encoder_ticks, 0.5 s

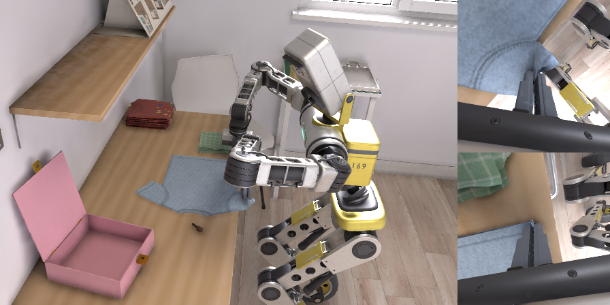R joints 99 52 -104 130 -90 81 -9, 328 -168 18, 0 1 -100, -100 6 0, 3. L joints 106 27 -108 130 95 -73 36, 285 64 21, -1 0 -100, -90 -44 1, 5. Torso joints 231. Base. Camera 347 1376 1002, 1 -85 -53, -100 -4 6
3169,2635,870,3528,1021,2969,1947,3,3250,2351,821,3525,3124,1220,2459,5,231,0,0,2048

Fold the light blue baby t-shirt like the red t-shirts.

3169,2650,869,3552,1016,2971,1948,5,3250,2338,826,3543,3122,1220,2494,6,231,0,0,2048
